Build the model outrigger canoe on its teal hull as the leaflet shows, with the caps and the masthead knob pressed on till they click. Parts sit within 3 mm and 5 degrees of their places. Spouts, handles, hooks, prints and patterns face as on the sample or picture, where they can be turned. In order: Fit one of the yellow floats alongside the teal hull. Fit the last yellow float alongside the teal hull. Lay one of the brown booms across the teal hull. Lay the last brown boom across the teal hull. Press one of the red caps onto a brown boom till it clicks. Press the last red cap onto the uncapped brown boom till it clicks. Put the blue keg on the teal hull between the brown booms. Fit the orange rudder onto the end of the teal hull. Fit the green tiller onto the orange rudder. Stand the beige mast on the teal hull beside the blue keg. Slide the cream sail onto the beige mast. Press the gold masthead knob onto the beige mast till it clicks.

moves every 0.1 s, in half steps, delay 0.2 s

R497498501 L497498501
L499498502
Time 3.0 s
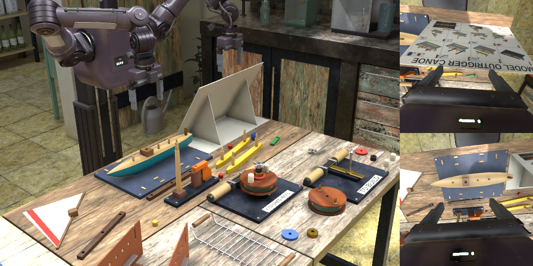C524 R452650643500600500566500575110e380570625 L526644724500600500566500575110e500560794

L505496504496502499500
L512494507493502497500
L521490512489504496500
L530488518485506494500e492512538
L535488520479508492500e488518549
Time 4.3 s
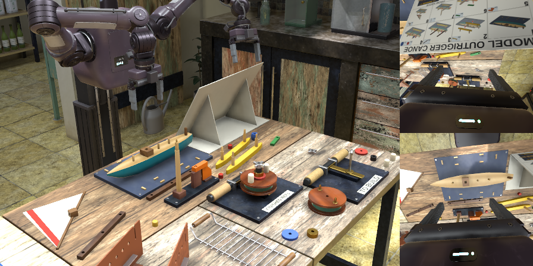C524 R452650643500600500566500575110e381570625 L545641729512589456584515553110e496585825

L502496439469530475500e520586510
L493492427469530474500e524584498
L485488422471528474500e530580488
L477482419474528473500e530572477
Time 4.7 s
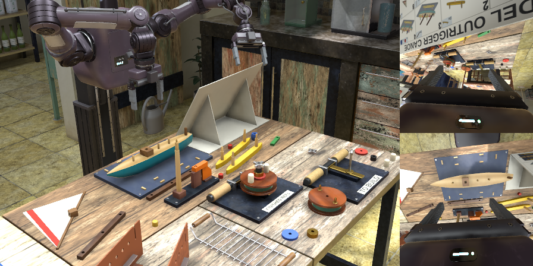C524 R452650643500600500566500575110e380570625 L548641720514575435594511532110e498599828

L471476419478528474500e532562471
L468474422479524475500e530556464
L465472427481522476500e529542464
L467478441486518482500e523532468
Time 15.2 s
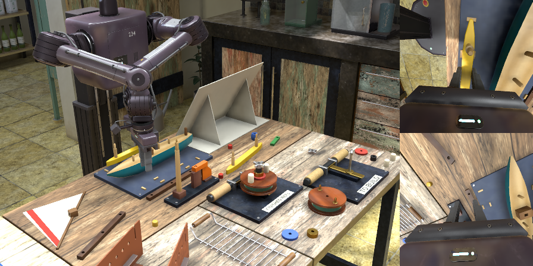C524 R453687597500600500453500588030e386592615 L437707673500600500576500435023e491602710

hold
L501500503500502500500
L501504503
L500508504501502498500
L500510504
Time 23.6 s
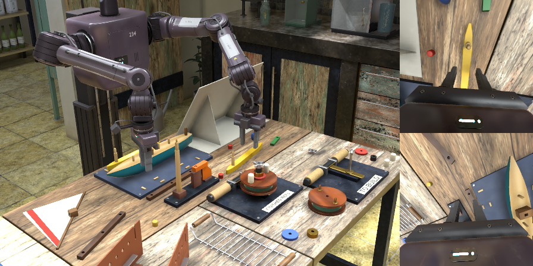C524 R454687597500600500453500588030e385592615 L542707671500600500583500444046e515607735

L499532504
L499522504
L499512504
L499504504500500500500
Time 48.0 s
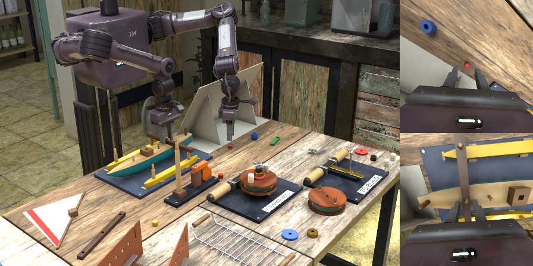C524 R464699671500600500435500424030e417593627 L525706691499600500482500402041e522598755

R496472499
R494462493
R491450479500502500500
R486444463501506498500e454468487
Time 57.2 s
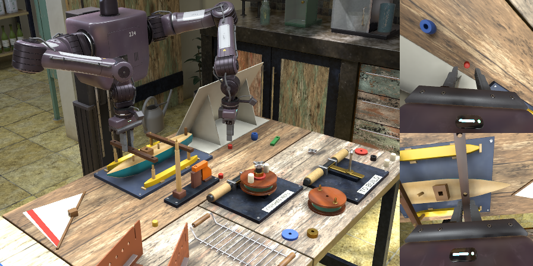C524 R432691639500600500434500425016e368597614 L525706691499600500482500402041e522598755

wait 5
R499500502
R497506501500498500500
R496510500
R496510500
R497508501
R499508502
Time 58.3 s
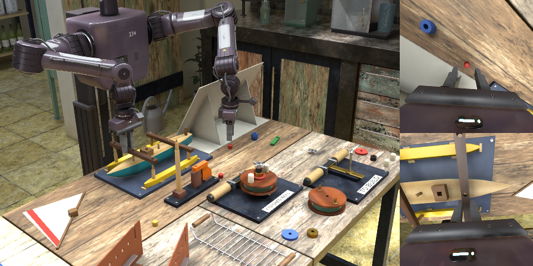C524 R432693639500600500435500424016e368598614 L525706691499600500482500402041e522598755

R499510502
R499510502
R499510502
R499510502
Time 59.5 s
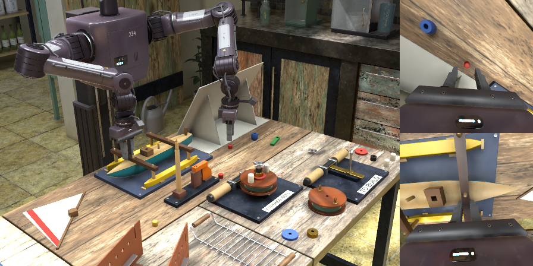C524 R432699639500600500435500424016e370600613 L525706691499600500482500402041e522598755

hold
hold
hold
R499498502500500500515
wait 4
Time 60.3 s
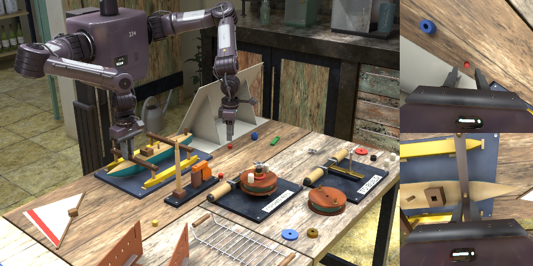C524 R432699639500600500435500424016e370600613 L525706691499600500482500402041e522598755

hold
hold
hold
L499506502
L497514501
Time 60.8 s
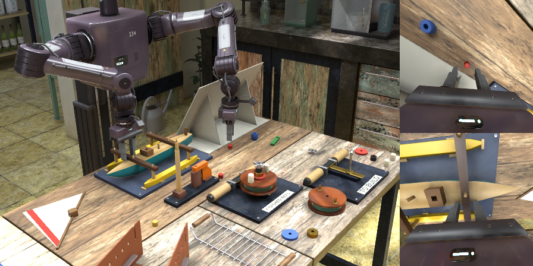C524 R432699639500600500435500424031e370600613 L525706691499600500482500402041e522598755

L497524501
L500532500
L499534502
L499530502
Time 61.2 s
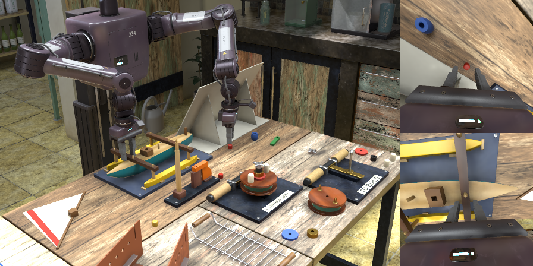C524 R432699639500600500435500424031e370600613 L525711691499600500482500402041e522601754

L499520502e503526499
L499512502e503524499
Le502514501
hold
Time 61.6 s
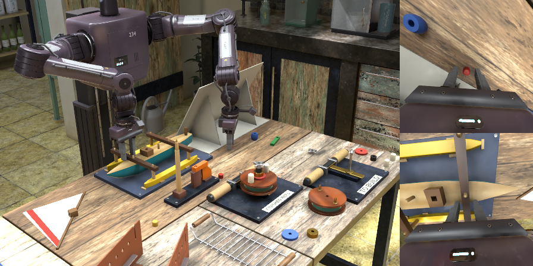C524 R432699639500600500435500424031e370600613 L525716691499600500482500402041e522605753

hold
L499496502501500498460
hold
hold
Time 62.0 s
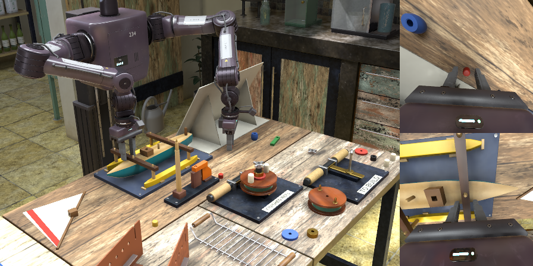C524 R432699639500600500435500424031e370600613 L525716691500600500482500402041e522606753

hold
hold
hold
hold
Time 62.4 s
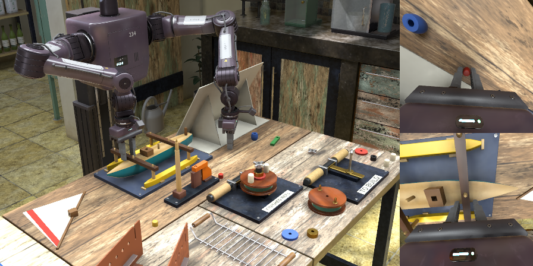C524 R432699639500600500435500424031e370600613 L525716691500600500482501402017e522606753

hold
R499492502 L497492501
R499484502498500499509 L498482499
R499472502498502499500 L496472492
R499460502500506500500 L493464480
R505446498500514500500 L488460459
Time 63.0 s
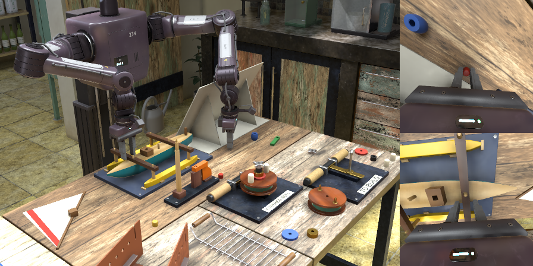C524 R432697639500600500435500424031e369599613 L525714690500600500482500402017e522605753

R516440491500524500500e509474505 L481458437
R535444481500538500500e525458507 L469458422500502500500
R551456472500548500500e544458508 L459458416
R566480467499556502500e561478504 L446450426498502499500
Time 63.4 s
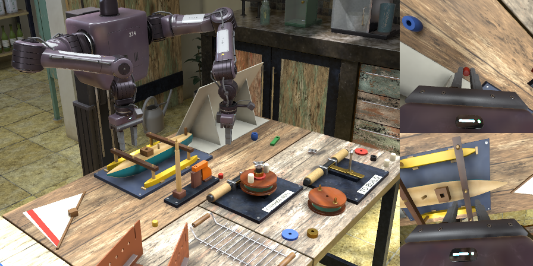C524 R435685638500600500425500434040e370593614 L522705679500600500482500402017e518601744

R574502464500558500500e570498501 L436442442498504499500
R568516466500552500500e566506501 L426438459500506500500
R556522472498544499500 L414440474499508502500
R537522482498532499500 L407454491499516502500
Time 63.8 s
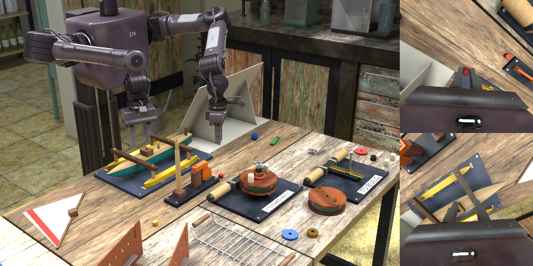C524 R448682630500600500406500466040e379590615 L511696665500600500480500402017e513598735

R521516489498520499500 L402472504500526500500
R510508497498510499500 L397494517500536500500
R502502501 L398512528500542500500e484494481
L405520531500540500500
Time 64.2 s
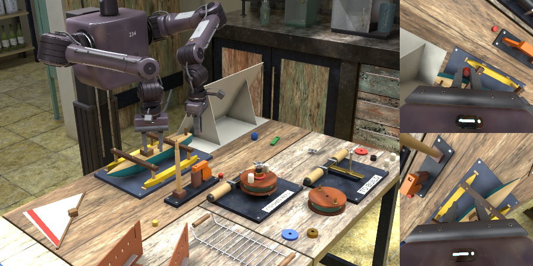C524 R457687625499600500400499491040e388593615 L492686661500600500468500405017e509593730

L420518530500536500500
L443512521499526502500
L465508514500516500500
L482504508500508500500
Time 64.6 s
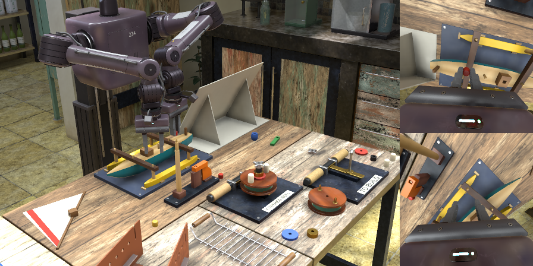C524 R457687625500600499400500492040e389593615 L471689667501600500441500419017e506592726

hold
hold
hold
hold
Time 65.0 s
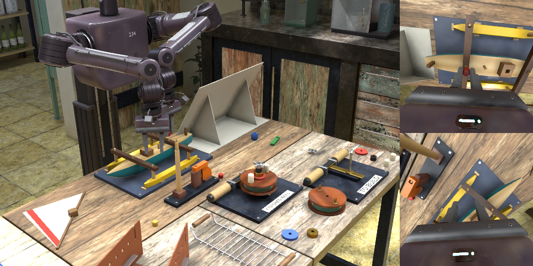C524 R457687625500600499400500492040e389593615 L466691668500600500435500424017e505593725

hold
L500500504
L500504504
L500508504502502501500
L501510503
L501510503
L501510503
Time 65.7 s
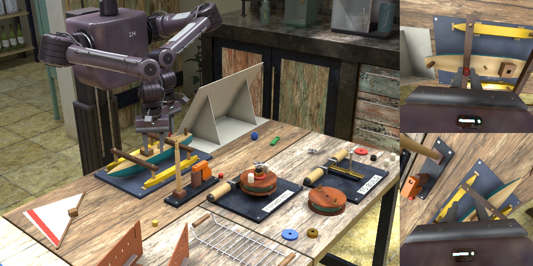C524 R457687625500600499400500492040e389593615 L466692669500600501434501425017e505594724

L499510504
L499510504
L499510502
L500510504
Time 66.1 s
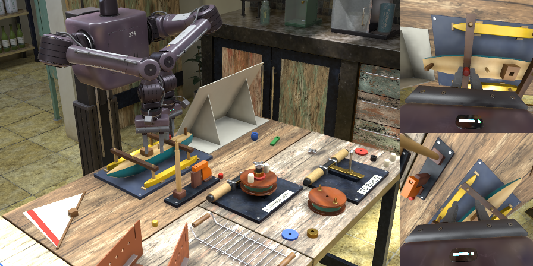C524 R457687625500600499400500492040e389593615 L466695669500600500434500425017e505595724

hold
L500498504
hold
hold
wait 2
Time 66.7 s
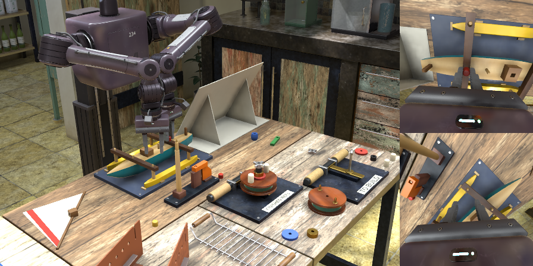C524 R457687625500600499400500492040e389593615 L466696668500600500434500425017e505596724

hold
L500498504500500500515
hold
hold
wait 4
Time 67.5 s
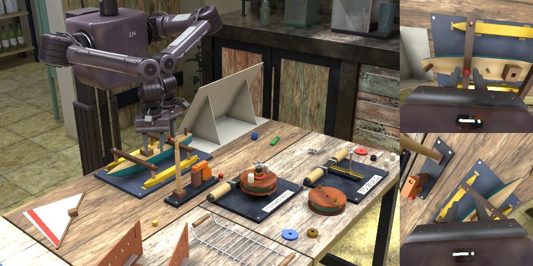C524 R457687625500600499400500492040e389593615 L466696669500600501434501425032e505596724

L499498502
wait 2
L499490504
L499482502500500500519
L504472500
L511464498
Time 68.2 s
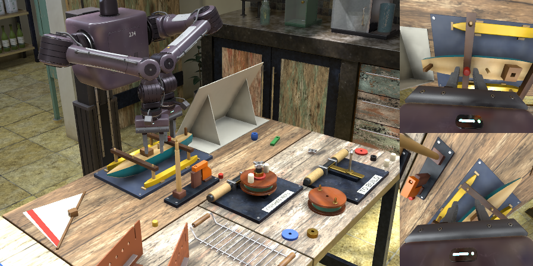C524 R457687625500600499400500492040e389593615 L466695669500600501434501425032e505595724

L531462492500498500500
L553468484500496500500
L578480476500496500500
R503498503 L595490474500496500500
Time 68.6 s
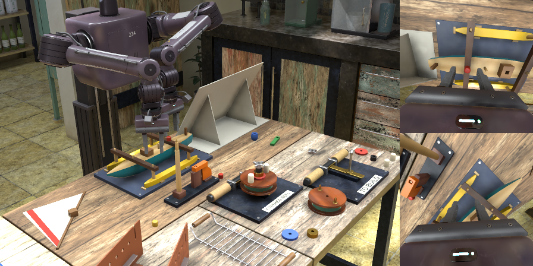C524 R457687625500600499400500492040e389593615 L470688667500600501435501424051e505592726

R510494508500504500500 L606496484500492500500
R522488515500510500500 L610498498498490499500
R542480524500516500500 L611498516498488499500e519498529
R560474533500522500500e564482522 L610500533500486500500
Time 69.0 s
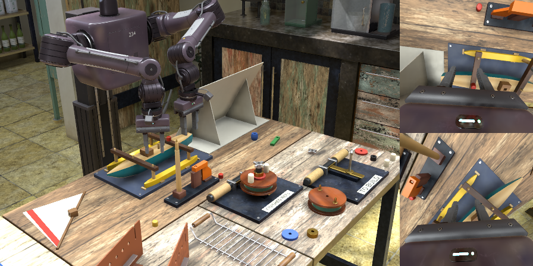C524 R459687626500600499400500494040e391593616 L493685662500600501439501421051e509591731

R578476538500528500500e581474535 L607502545500480500500
R592480539498532499500 L601506555499474497500
R599494537498534499500 L591516564499468497500
R598510530501534498500 L581524573500460500500
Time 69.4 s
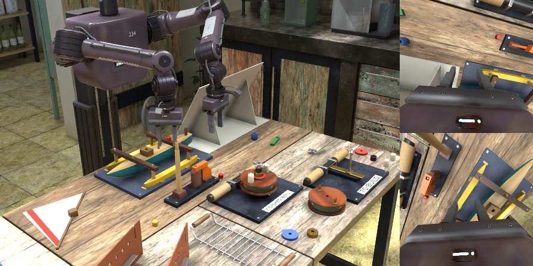C524 R471683631500600500400500510040e402589620 L514686668500600501448500415051e513590738

R592528516501534498500 L572532582500452500500
R586544505500534500500 L565538589500446500500
R577560493500534500500 L560540591500444500500e520526565
R568570483499534497500 L558540590501444498500
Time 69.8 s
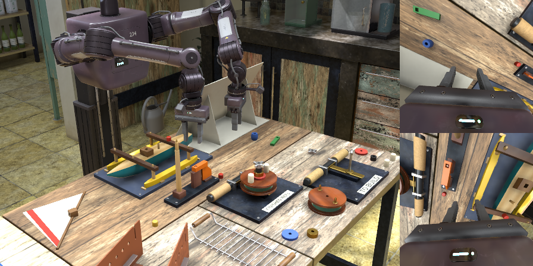C524 R495686638499600500408499538040e426596634 L534692686500600500480500402051e521596756

R555568478499530497500 L553536580501450498500
R545560478501526498500 L543530567500456500500
R530544482499518497500 L531520548500468500500
R517524489499510497500 L518512530501480498500
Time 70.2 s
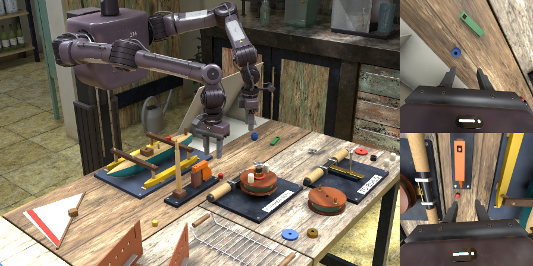C524 R510701634499600500420499560040e441612649 L547701705500600500521500402051e524602770

R505508493 L505504515
L497498503500498500500
R492500499498500499500 L496496499
R489500500
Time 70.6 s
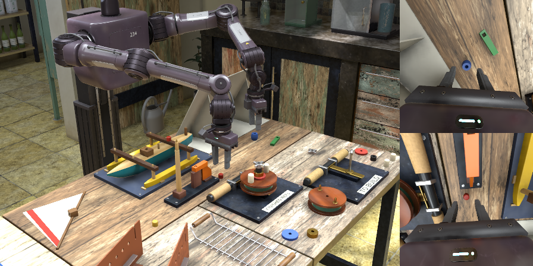C524 R515706633500600501424499565040e445618657 L551704711500600500533500406051e524603773

hold
hold
hold
hold
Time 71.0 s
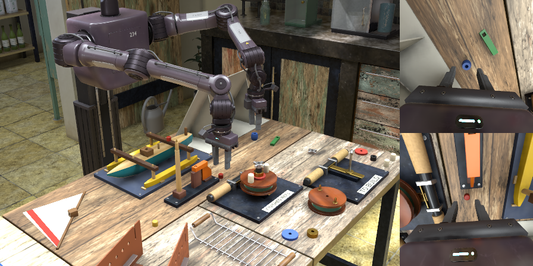C524 R515706632500600500424500565040e445618657 L551704710500600500533500406051e524603773

hold
L496498499
L494498498
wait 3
R490504503
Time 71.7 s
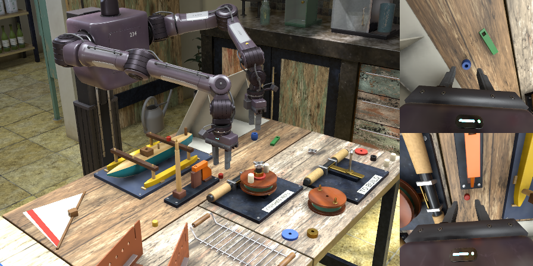C524 R515706632500600500424500565040e445618657 L551704710500600500533500406051e524603773

R489512502
R487524501
R487532500501502498500
R489532502
R490528503e502522511
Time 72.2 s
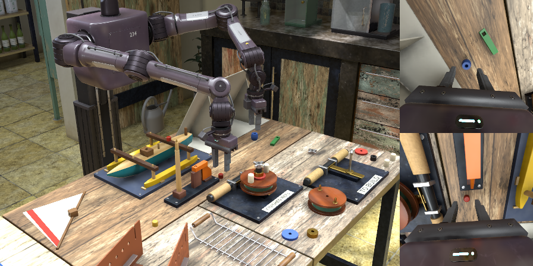C524 R514710632500600500424500565040e445621657 L551704710500600500533500406051e524603773

R492520504e504512508
R493510502e501504503
R491502501
hold
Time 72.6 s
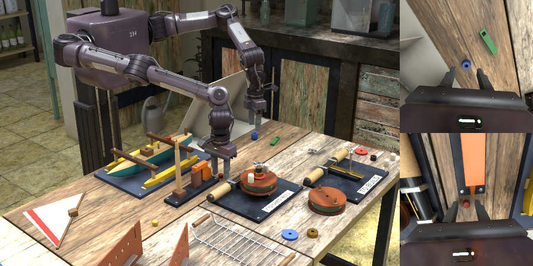C524 R514716632500600500425500566040e445623658 L551704710500600500533500406051e524603773

hold
R493496502500500500460
hold
R490498503
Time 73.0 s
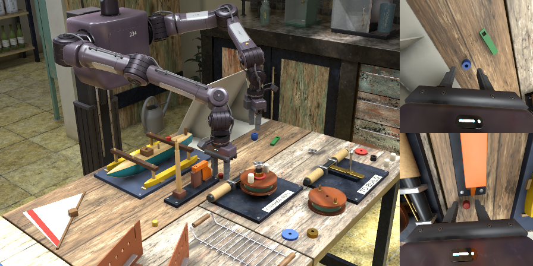C524 R514717632500600500425500566040e444623658 L551704710500600500533500406051e524603773

hold
hold
hold
hold
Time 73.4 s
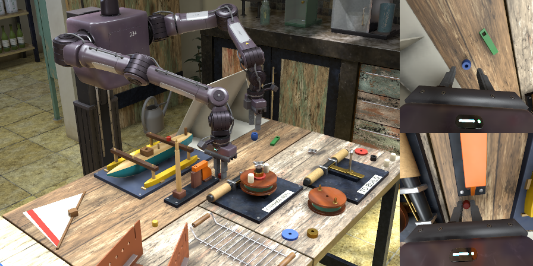C524 R514717632500600500425500566016e444623658 L551704710500600500533500406051e524603773

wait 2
R492490504
R490482503
R486468503
R479456509500496500500
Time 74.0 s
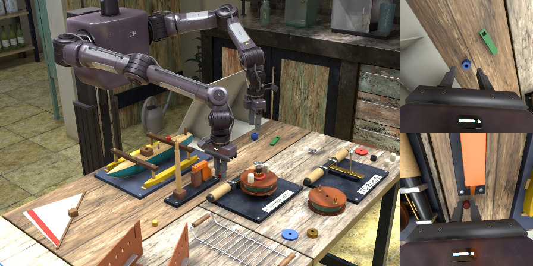C524 R514715632500600500425500566016e444621657 L551704710500600500533500406051e524603773

R468440516502492501500
R458428527502490501500
R446420535500488500500
R438420541500484500500
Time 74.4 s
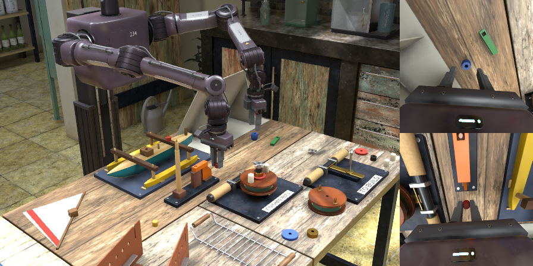C524 R509703635500600500422500562016e437609643 L551704710500600500533500406051e524603773

R429428535502482501500
R422440526501482503500e445442464
R410458513501482503500e439440469 L498498499
R399474501501482503500
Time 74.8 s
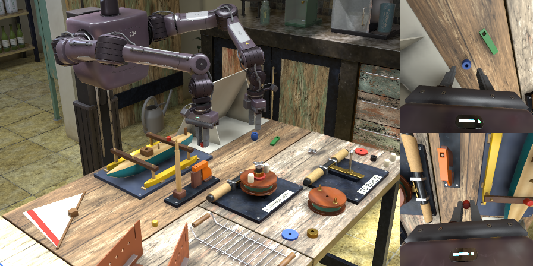C524 R495687642501600500414501551016e423595631 L551704710500600500533500406051e524603773

R392488487501482503500
R388498479502482501500
R385502476502482501500
R387504477499482502500e406496471
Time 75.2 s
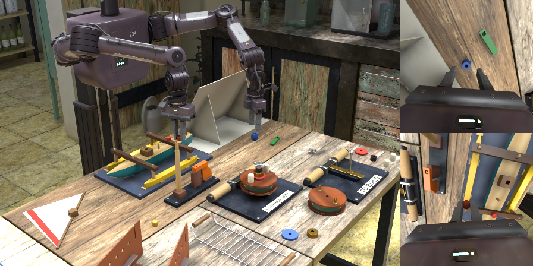C524 R472683640501600500408501539016e404589621 L551703710500600500533500406051e524603773

R392510481499482502500e410500479
R396516487499482502500e413512482
R409522491500484500500e423518488
R427526494500488500500e439524492
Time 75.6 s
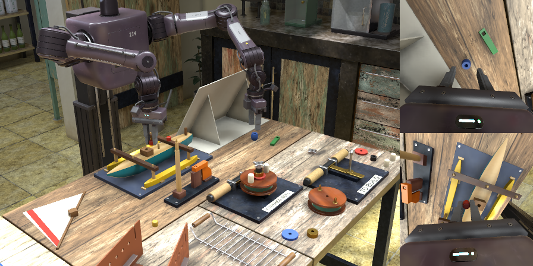C524 R449685636500600500403500526016e382590616 L551703710500600500533500406051e524603773

R449524498501492503500e462528492
R468518501499494502500e480516497
R485508501
R495502502500500500500
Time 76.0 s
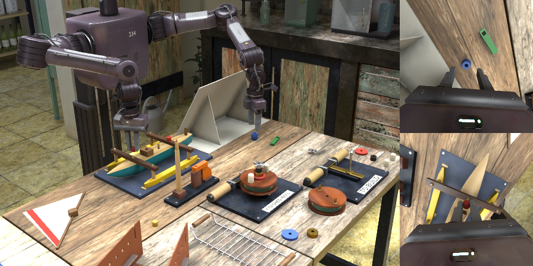C524 R437690635500600501402500519016e372594614 L551703710500600500533500406051e524603772

hold
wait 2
R500500500
R502504501
R504508501
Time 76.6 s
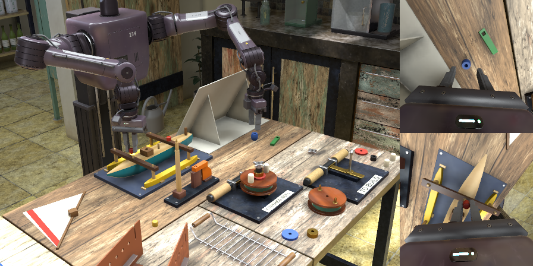C524 R436691635500600500402500519016e371594614 L551703710500600500533500406051e524603772

R504508501
hold
R497502501
R497506501
